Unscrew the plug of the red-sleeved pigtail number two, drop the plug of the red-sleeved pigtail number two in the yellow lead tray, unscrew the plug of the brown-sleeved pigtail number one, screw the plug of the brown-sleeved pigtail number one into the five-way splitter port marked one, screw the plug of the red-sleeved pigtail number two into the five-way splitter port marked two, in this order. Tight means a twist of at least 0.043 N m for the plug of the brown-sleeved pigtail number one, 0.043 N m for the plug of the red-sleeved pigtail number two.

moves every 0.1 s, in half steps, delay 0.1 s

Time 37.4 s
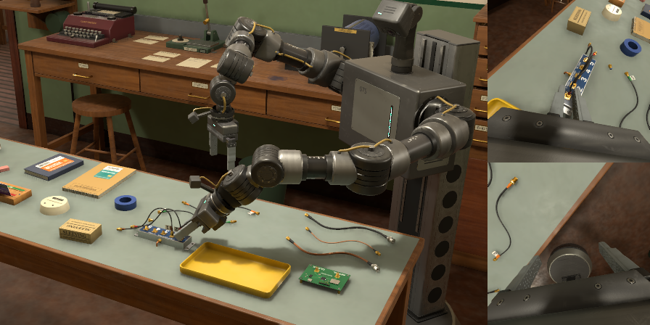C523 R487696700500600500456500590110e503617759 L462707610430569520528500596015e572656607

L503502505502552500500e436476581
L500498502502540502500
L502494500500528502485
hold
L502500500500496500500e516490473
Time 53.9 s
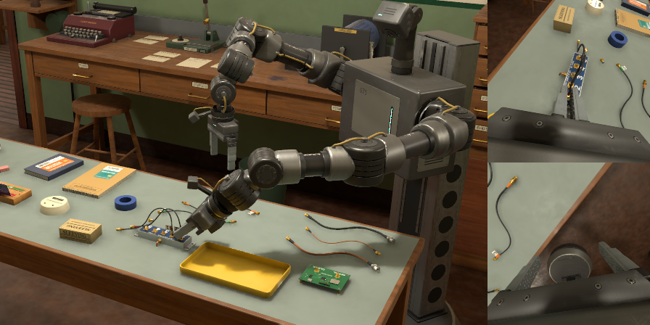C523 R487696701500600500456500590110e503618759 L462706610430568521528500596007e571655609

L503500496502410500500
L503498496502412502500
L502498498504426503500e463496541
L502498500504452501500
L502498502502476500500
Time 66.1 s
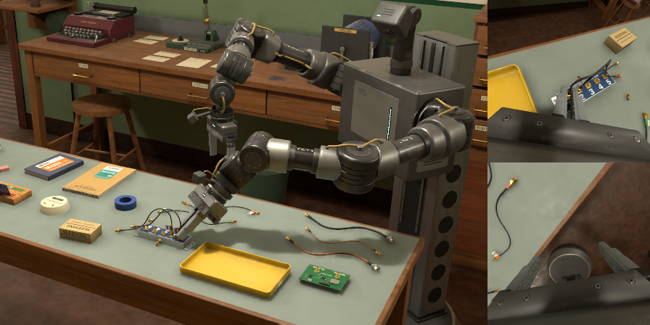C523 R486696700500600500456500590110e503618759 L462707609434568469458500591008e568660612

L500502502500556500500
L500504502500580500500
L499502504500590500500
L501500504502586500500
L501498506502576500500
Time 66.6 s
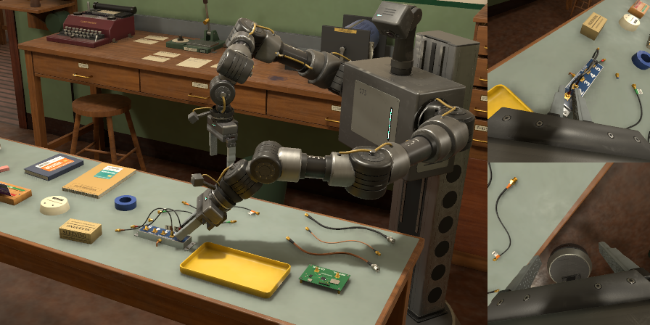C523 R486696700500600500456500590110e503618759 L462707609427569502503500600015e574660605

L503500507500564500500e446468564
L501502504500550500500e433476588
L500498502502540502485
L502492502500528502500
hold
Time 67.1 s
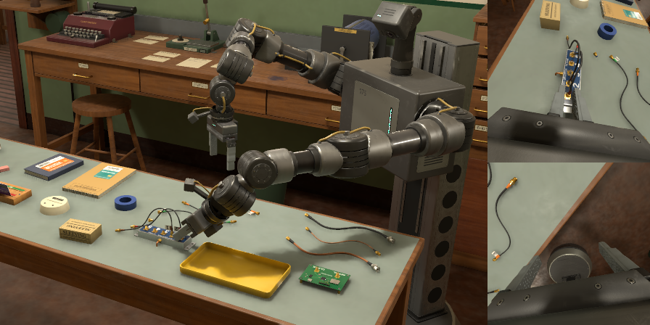C523 R486696701500600500456500590110e503618759 L462707610437568538552500586015e562655620

L502502498502490498500e521488466
L500502498502472498500e550482427
L500502498500456498500
L501502496500442498500
L501500496500432500500
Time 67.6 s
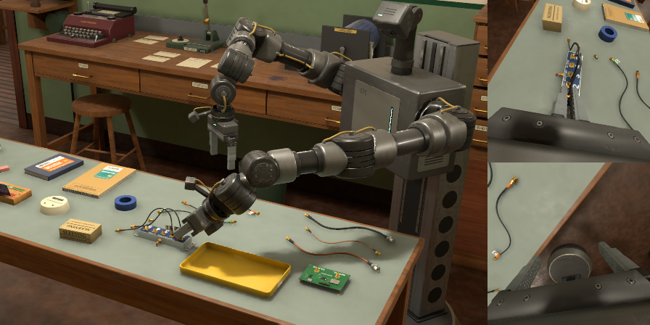C523 R487696701500600500456500590110e503618759 L462706610434568531543500590007e568654612

L503500496502420500500
R500500500 L503500495502408500500
L503500496502412500500
L502498498502428500510e460498547
L502498500504456501508
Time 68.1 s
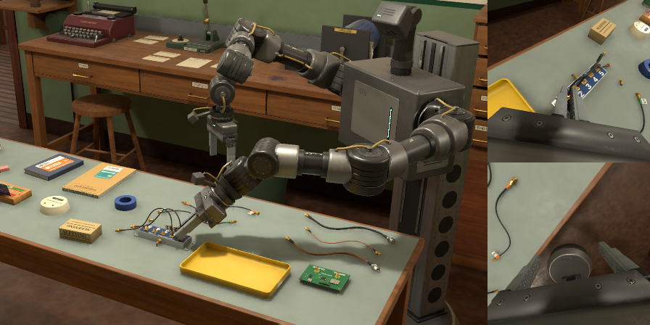C523 R486696701500600500456500590110e503618759 L462706609429568482477501597007e572658607

R500500500
L502500500502506500500
R500500500 L502500502502528500500
L500502502500556500500
L501500504500582500500
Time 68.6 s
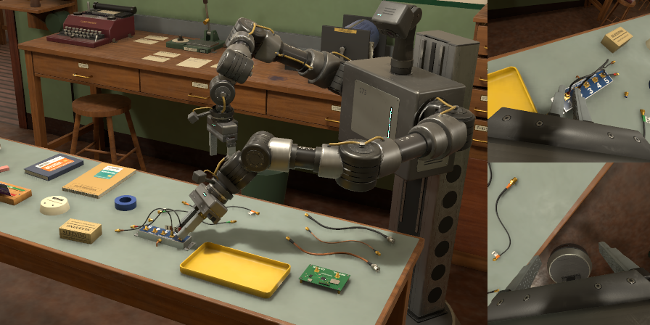C523 R486696701500600500456500590110e503618759 L462706609431568477469500595015e572658608

L501500504500592500500
L501498504502588500500
L501500506502578500500
L501500506502564500500e443472568
L499498504502552502500
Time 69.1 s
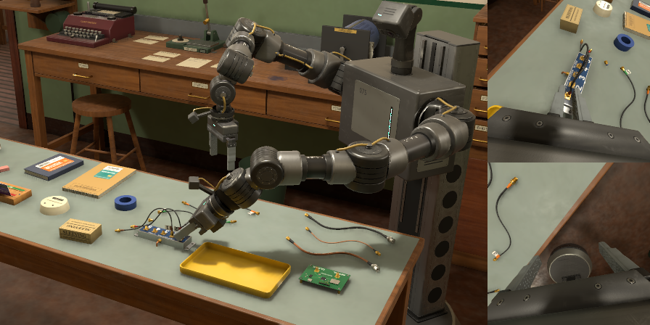C523 R486696700500600500456500590110e503618759 L462707610432568527537500593015e568655612

L502494502500538502485
L504492503500522500500
L502498500500502500500e503498496
L500500500502480500500e533488450
L500502498500462500500
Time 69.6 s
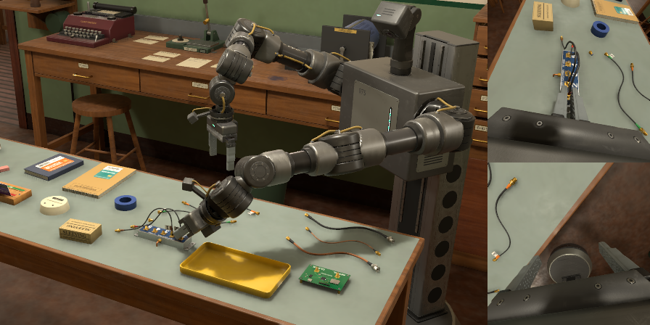C523 R486696700500600500456500590110e503618759 L462706611438568540555500584007e563655619

L500500498498448498500
L501498496500436498500
L501498496502428500500
L501498496502416500500e511514488
L503498496502408500500
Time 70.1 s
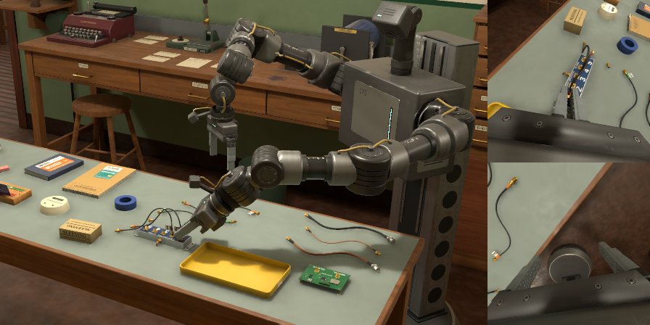C523 R486696701500600500456500590110e503618759 L462707610428568510514501599007e574659605

L502496498502422500500
L502496500504442501500
R502498500 L502496502504470501500
L502496502502488502500
hold
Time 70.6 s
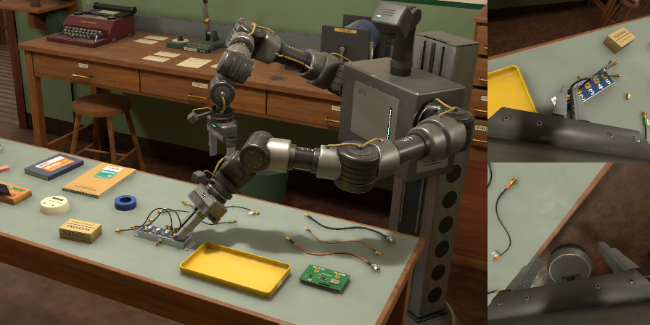C523 R486696700500600500456500590110e503618759 L462707608434568469458500591007e568659612

hold
hold
hold
hold
hold
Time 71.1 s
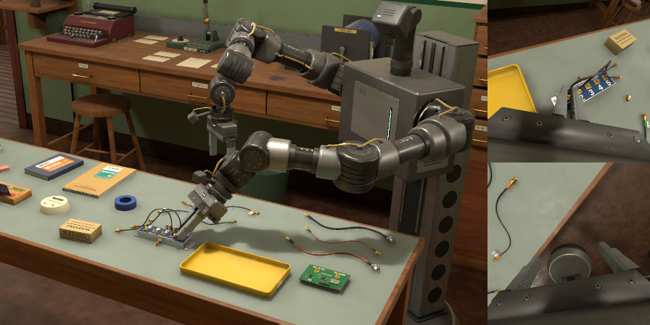C523 R486696700500600500456500590110e503618759 L462707608434568469457500590007e568659612

L502496502500500500510
L502496502500504500508
L501496504500520500500
L501496504502540500500
L502500502502566498500
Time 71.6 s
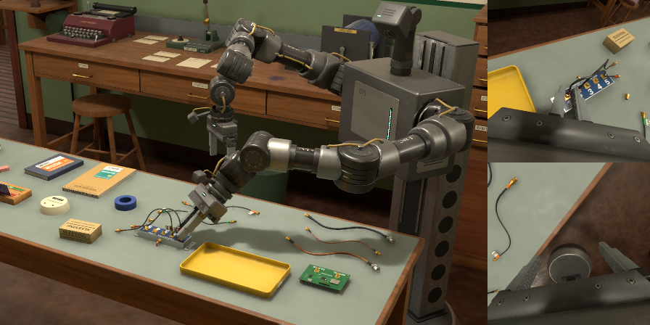C523 R486696701500600500456500590110e503618759 L462706609431568474465500594015e571659609

L501502504500586500500
L499500504500590500500
L501500504500580500500
L501500504502570500500
L503502505502558500500e440470573
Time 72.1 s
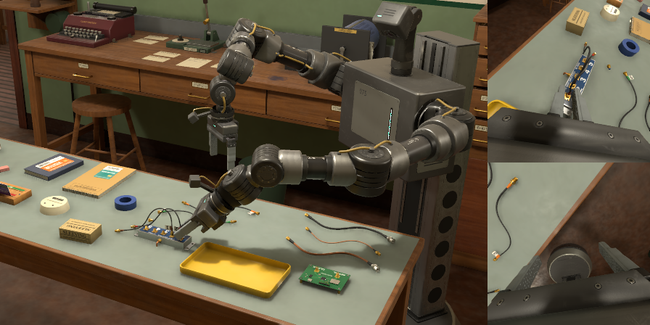C523 R486696700500600500456500590110e503618759 L462706610429569517523500597015e573658606

L500498502502544502500
L502494502500534502485
L502494502500520500500
L502500500500504500500e503500496
L500502500500482500500e534484444
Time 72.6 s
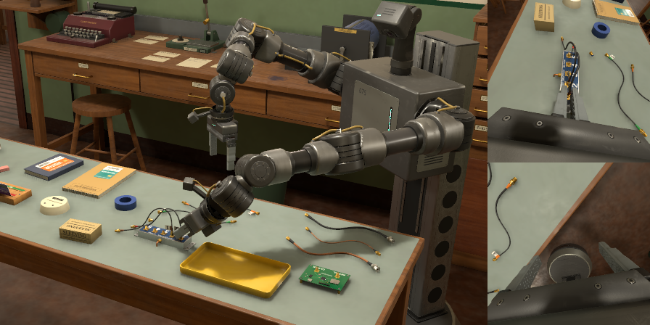C523 R486696701500600500456500590110e503618759 L462706611440568542557500582007e561655622

L500502498500464500500
L500502498500448498500
L501500496500436498500
R498502500e500500498 L501498496500426498500e540520453
L501498496502414500500
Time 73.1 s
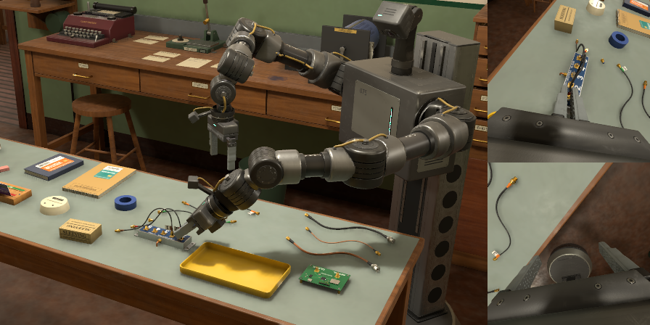C523 R487696701500600500456500590110e503618759 L462706610429568519527501596007e572656607

L501498496502408500500
L502498498504420503500
L502498500502442500510e462494543
L502498502502470500508
L502498502502494500500
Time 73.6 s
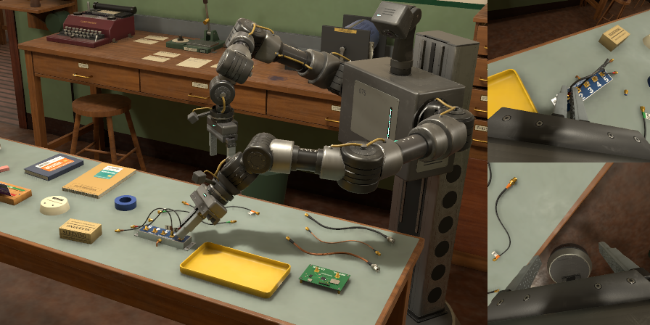C523 R486696700500600500456500590110e503618759 L462706609433568470460501592007e568657612

L501498504502518500500
L500500502502542500500
L500500502502570500500
L501500504502590500500
L501498504500590500500
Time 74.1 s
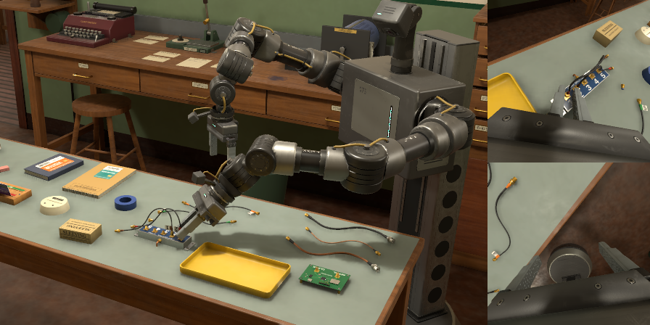C523 R486696701500600500456500590110e503618759 L462706609428568487482500598015e573658606

L501500506500582500500
L501500506500572500500e449472557
L501500504502558502500
L500496500502546502485e436502591
L502494502500530500500
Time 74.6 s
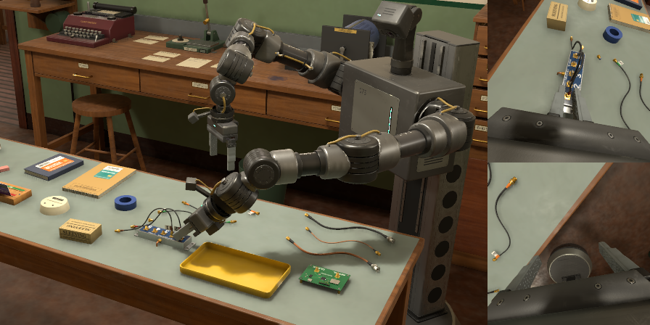C523 R486697701500600500456500590110e503618759 L462707610436568536548500587015e563655618

hold
L500498500502492500500e513492478
L500498500502476500500e539484441
L500498500500458500500
L500498498500446500500
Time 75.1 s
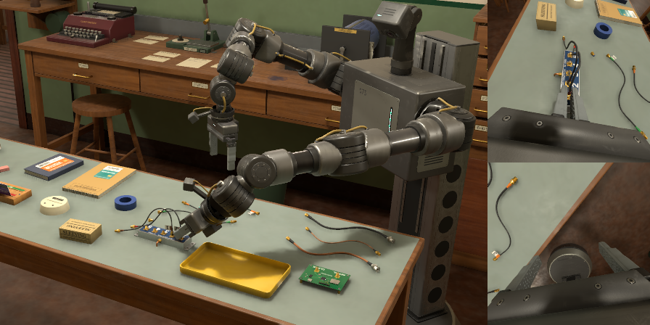C523 R487696700500600500456500590110e503618759 L462707610437568538551500586007e564654618

L501496496500430500500
L501496496502416500500
L501496496502408500500
L501494496504406503500
L502494498504412503500
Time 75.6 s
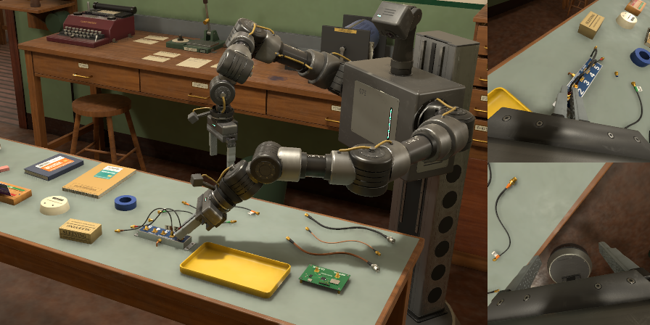C523 R486696701500600500456500590110e503618759 L462707609428569487483501599007e571659608

L502494498502424502500
R502498502 L502494500502440502500
L502494500502452502500
L502492502502470502500
L502496500
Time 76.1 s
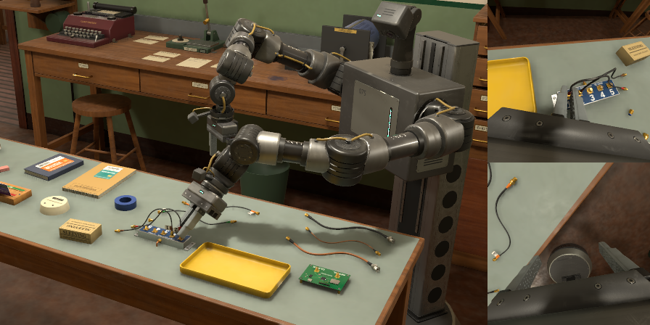C523 R487696701500600500456500590110e503618759 L463706608445568452434499575007e560658623

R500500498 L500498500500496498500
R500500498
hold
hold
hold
